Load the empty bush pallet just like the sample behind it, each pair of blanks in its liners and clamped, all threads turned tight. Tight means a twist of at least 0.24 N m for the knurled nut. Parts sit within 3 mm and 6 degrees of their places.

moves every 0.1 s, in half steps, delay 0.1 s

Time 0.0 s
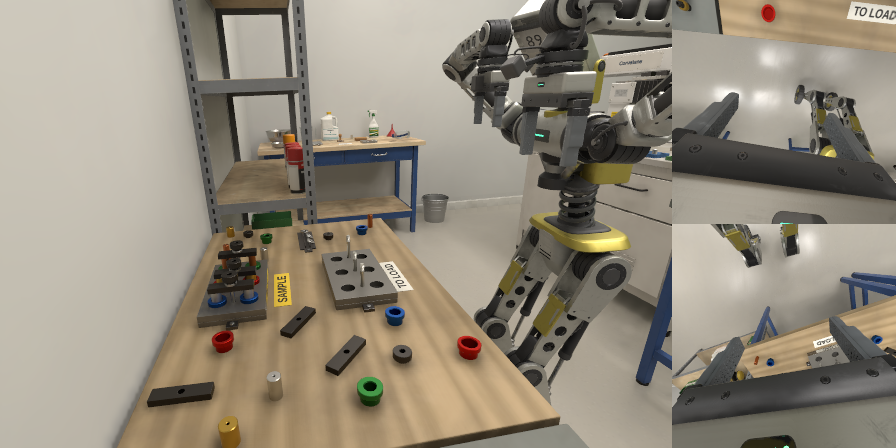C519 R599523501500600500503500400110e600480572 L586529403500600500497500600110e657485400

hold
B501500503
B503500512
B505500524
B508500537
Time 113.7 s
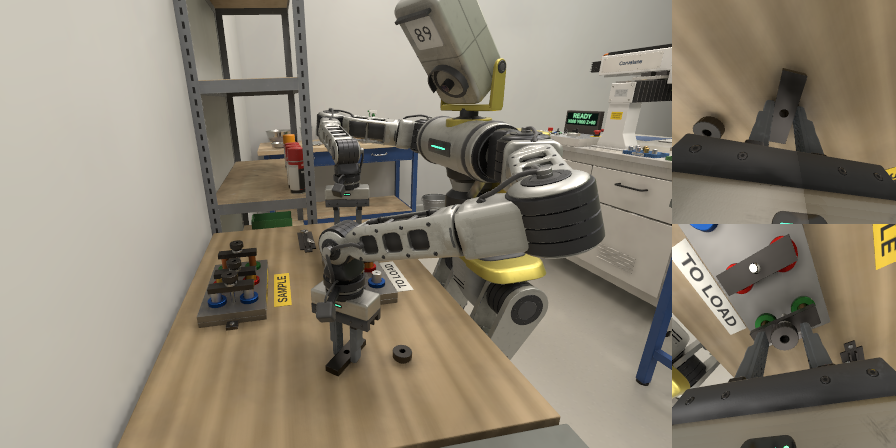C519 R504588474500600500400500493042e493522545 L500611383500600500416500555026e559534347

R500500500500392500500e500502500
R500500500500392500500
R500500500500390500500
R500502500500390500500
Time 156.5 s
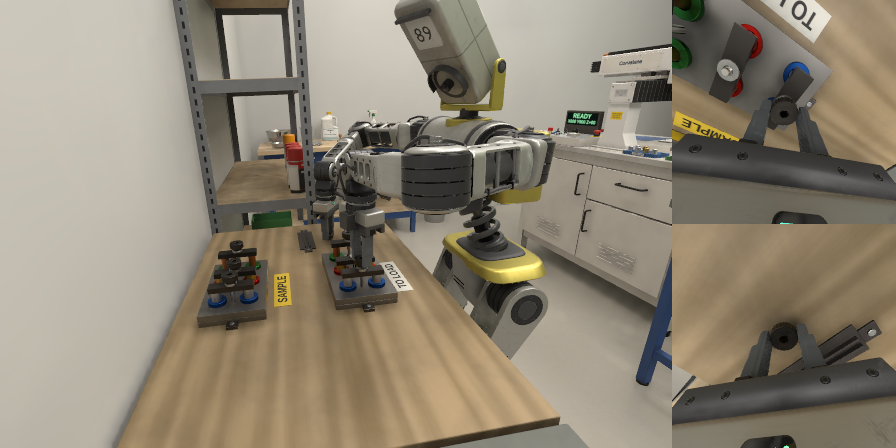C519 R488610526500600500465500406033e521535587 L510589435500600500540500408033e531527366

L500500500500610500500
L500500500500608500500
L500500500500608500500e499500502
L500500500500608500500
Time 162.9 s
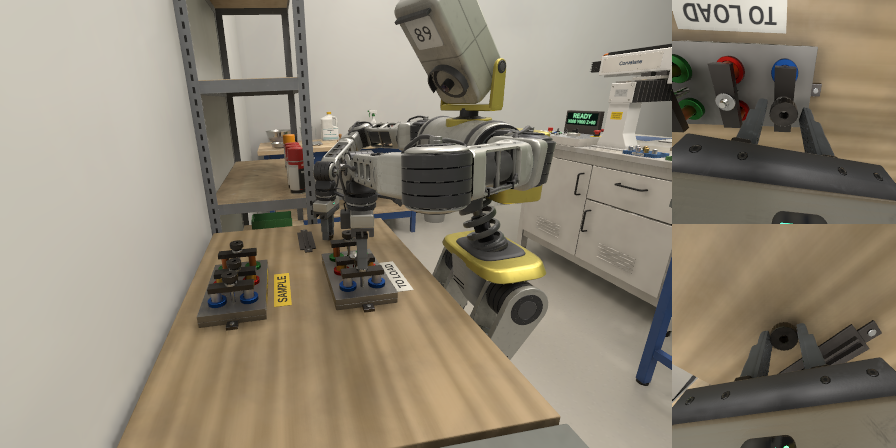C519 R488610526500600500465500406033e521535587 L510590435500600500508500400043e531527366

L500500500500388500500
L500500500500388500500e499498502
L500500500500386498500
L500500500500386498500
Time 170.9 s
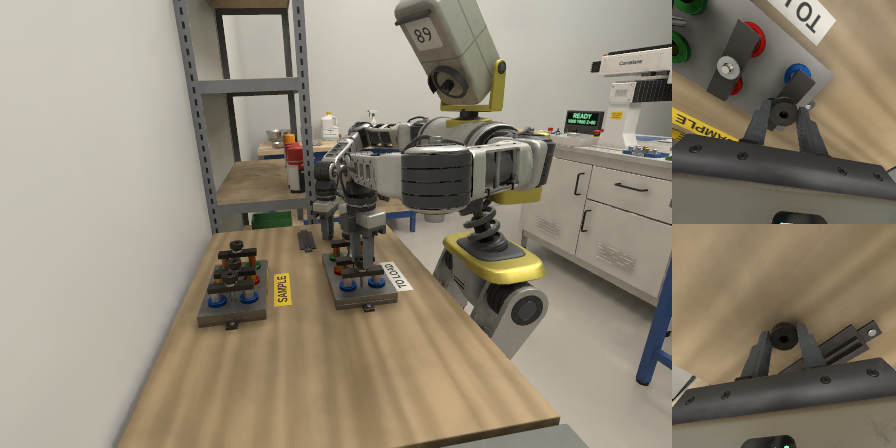C519 R488610526500600500465500406033e521535587 L510590435500600500545500411033e531527366

L500500500500614500500e499498502
L500500500500612500500
L500500500500612500500
L500500500500614500500e500496500
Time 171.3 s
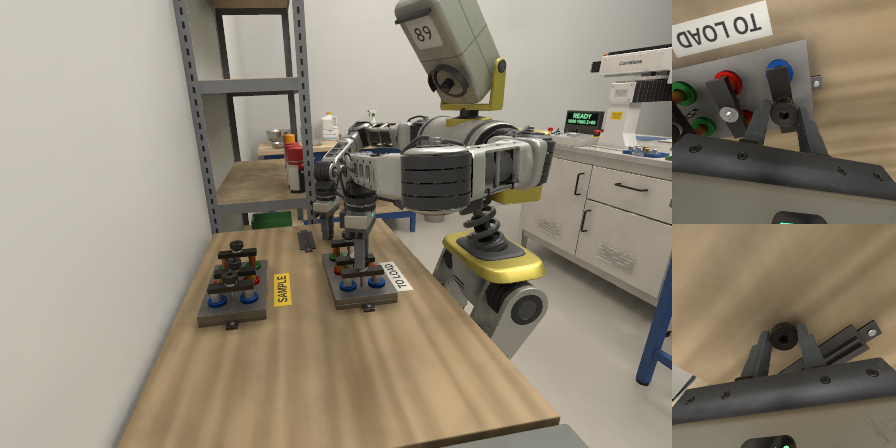C519 R488610526500600500465500406033e521535587 L510590435500600500465500406033e530527366

L500500500500606500500
L500500500500566500500
L500500500500524500500
hold
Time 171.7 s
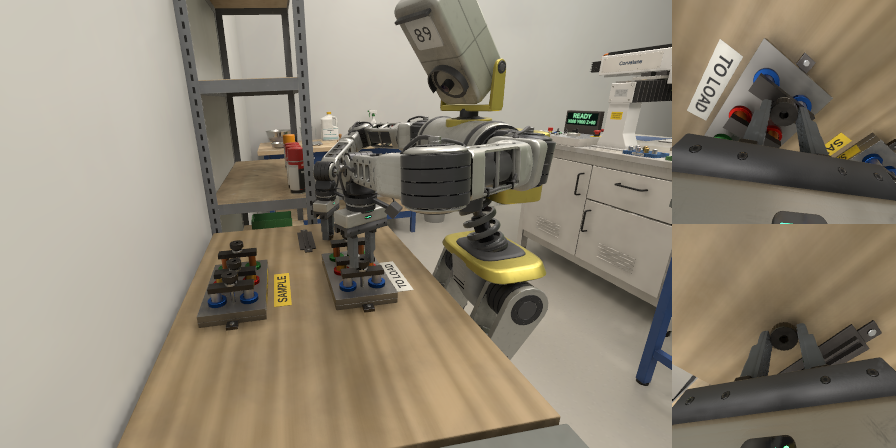C519 R488610526500600500465500406033e521535587 L510590435500600500418500443033e530527366

hold
L500500500500454500510
L500500500500408500509
L500500500500388500500e501496498
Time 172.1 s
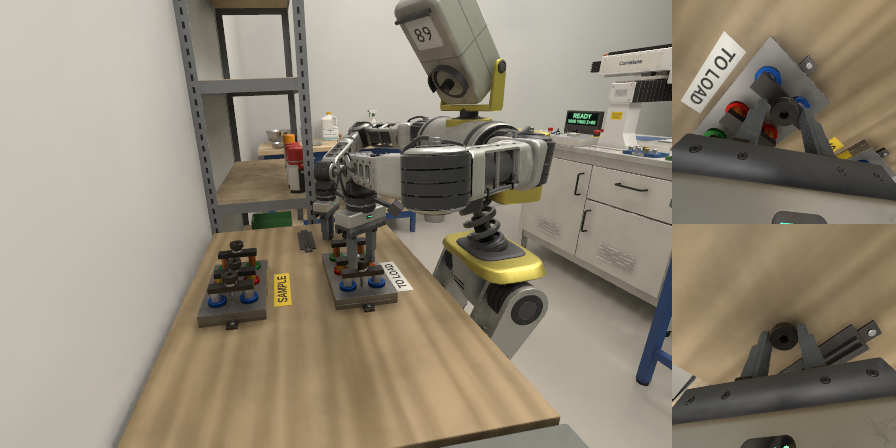C519 R488610526500600500465500406033e521535587 L510590435500600500432500427043e530527366

L500500500500388500500
L500500500500388500500
L500500500500386500500
L500500500500386500500e500496500
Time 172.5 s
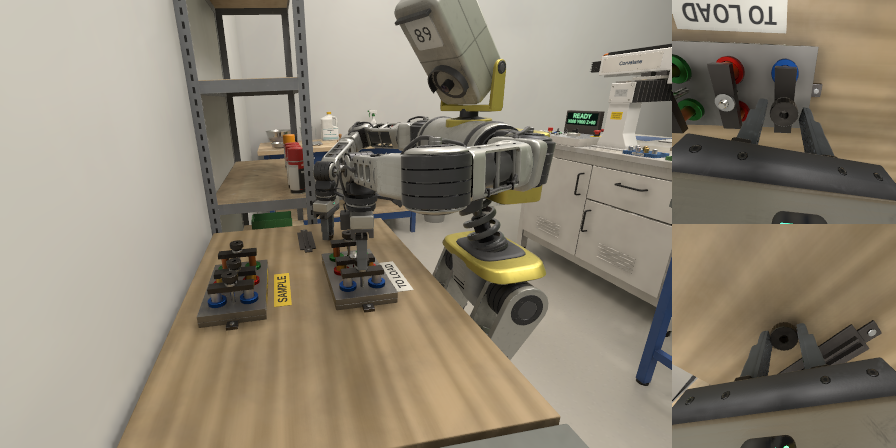C519 R488610526500600500465500406033e521535587 L510590435500600500508500400042e531527366

L500500500500388500500
L500500500500388500500
L500500500500386498500
L500500500500386498500e499494502
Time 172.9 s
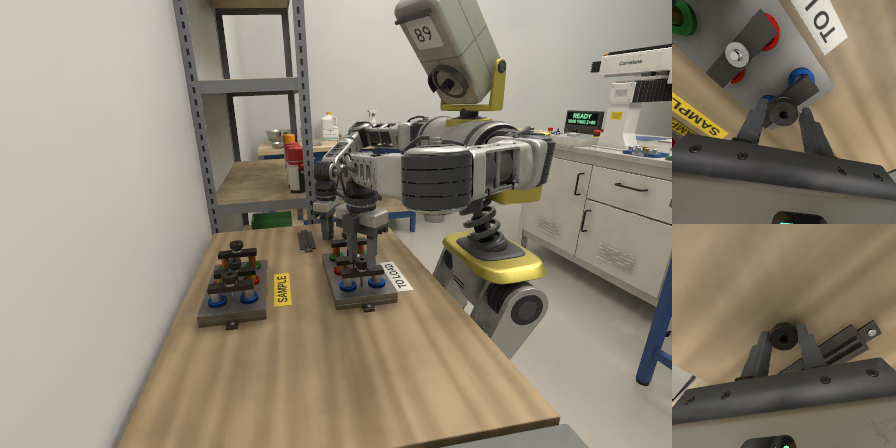C519 R488610526500600500465500406033e521535587 L510590435500600500579500439042e531527366

L500500500500388500500
L500498500498388500500
L502500500500386500500
L500500500500386500500
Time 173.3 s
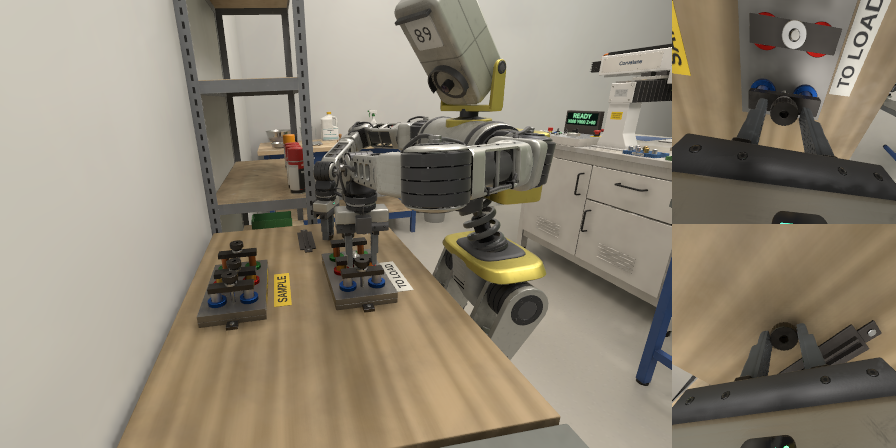C519 R488610526500600500465500406033e521535587 L510590435500600500598500518042e530527366

L500500500500388500500e500496500
L500500500500388500500
L500500500500388500500
L500500500500386500500
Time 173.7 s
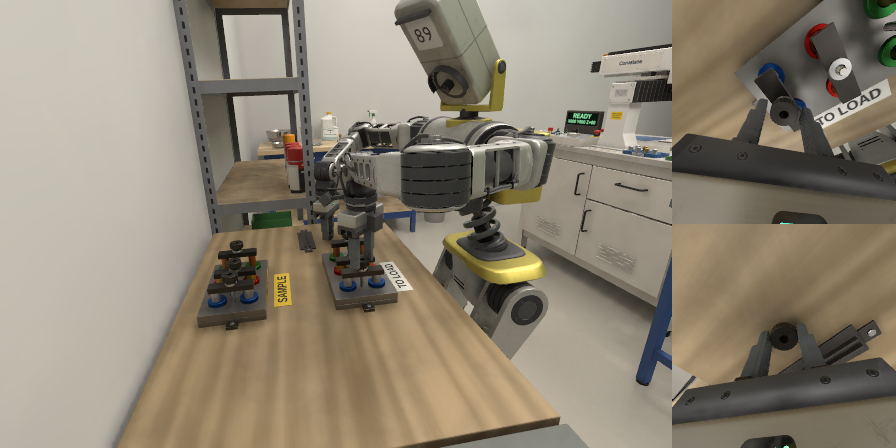C519 R488610526500600500465500406033e521535587 L510590435500600500553500585042e530527366

L500500500500386500500e500496500
L500500500500388500500
L500500500500402500460
L500500500500480500460
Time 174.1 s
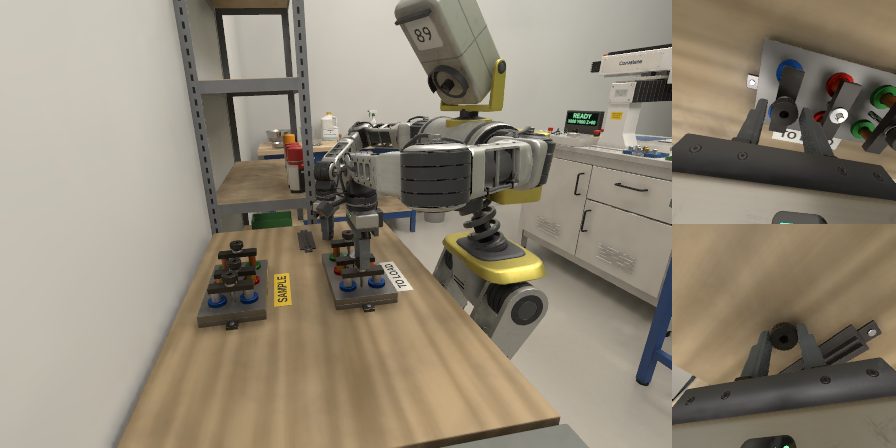C519 R488610526500600500465500406033e521535587 L510590435500600500474500596042e530527366

L500500500500564500467
L500500500500604500500e500496500
L500500500500612500500
L500500500500614500500
